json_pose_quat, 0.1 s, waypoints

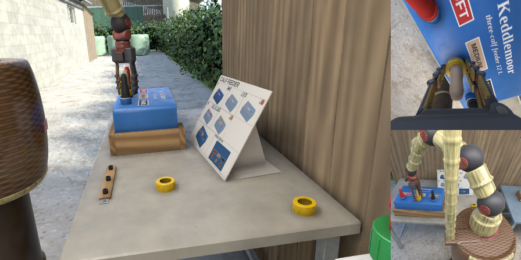R 463 468 968, -1 -1 -100, 88 -47 0, 53. Camera 381 -933 1197, 25 92 -29, 96 -27 -4
{"arm": {"position": [0.463, 0.468, 0.968], "rotation": [0.002, 0.859, 0.513, -0.006], "gripper": 0.053}}

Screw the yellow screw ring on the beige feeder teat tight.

{"arm": {"position": [0.464, 0.468, 0.968], "rotation": [0.001, 0.860, 0.509, -0.005], "gripper": 0.066}}
